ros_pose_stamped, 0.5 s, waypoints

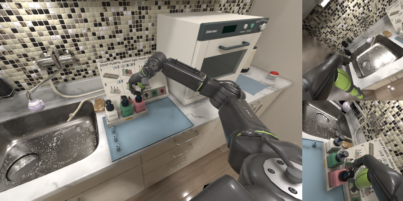R 586 -220 1011, 12 -11 -99, 72 69 1, 19, tips 14 29 124, 25 64 125, 6 63 125, -10 43 56, -22 41 51. L 362 423 1269, 0 0 -100, -100 0 0, 96, tips 15 12 123, 21 -106 124, 4 -106 125, -13 -107 122, -28 -104 102. Base. Head -28 41. Camera 94 -38 1406, 67 -36 -66, -47 -88 0
right_pose: {position: {x: 0.5864, y: -0.2197, z: 1.0114}, orientation: {x: 0.393, y: 0.916, z: -0.028, w: 0.077}}
right_gripper: {position: 0.0193}
right_thumb: {thumb_x: 0.0142, thumb_y: 0.0292, thumb_z: 0.1242}
right_index: {index_x: 0.0246, index_y: 0.0639, index_z: 0.1255}
right_middle: {middle_x: 0.0063, middle_y: 0.0631, middle_z: 0.1248}
right_ring: {ring_x: -0.0102, ring_y: 0.0426, ring_z: 0.0561}
right_little: {little_x: -0.0220, little_y: 0.0415, little_z: 0.0507}
left_pose: {position: {x: 0.3617, y: 0.4226, z: 1.2685}, orientation: {x: 0.707, y: -0.707, z: 0.001, w: 0.001}}
left_gripper: {position: 0.0960}
left_thumb: {thumb_x: 0.0150, thumb_y: 0.0120, thumb_z: 0.1231}
left_index: {index_x: 0.0211, index_y: -0.1056, index_z: 0.1242}
left_middle: {middle_x: 0.0040, middle_y: -0.1062, middle_z: 0.1253}
left_ring: {ring_x: -0.0126, ring_y: -0.1069, ring_z: 0.1215}
left_little: {little_x: -0.0281, little_y: -0.1044, little_z: 0.1022}
base: {forward: 0.0000, left: 0.0000, turn_left: 0.000}
head: {pan: -0.489, tilt: 0.717}

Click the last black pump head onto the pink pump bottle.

right_pose: {position: {x: 0.5863, y: -0.2208, z: 1.0059}, orientation: {x: 0.392, y: 0.917, z: -0.034, w: 0.071}}
right_gripper: {position: 0.0041}
right_thumb: {thumb_x: 0.0201, thumb_y: 0.0586, thumb_z: 0.1133}
right_index: {index_x: 0.0214, index_y: 0.0467, index_z: 0.1194}
right_middle: {middle_x: 0.0058, middle_y: 0.0518, middle_z: 0.1204}
right_ring: {ring_x: -0.0103, ring_y: 0.0428, ring_z: 0.0561}
right_little: {little_x: -0.0217, little_y: 0.0415, little_z: 0.0505}
left_pose: {position: {x: 0.3634, y: 0.4222, z: 1.2682}, orientation: {x: 0.707, y: -0.707, z: 0.000, w: 0.000}}
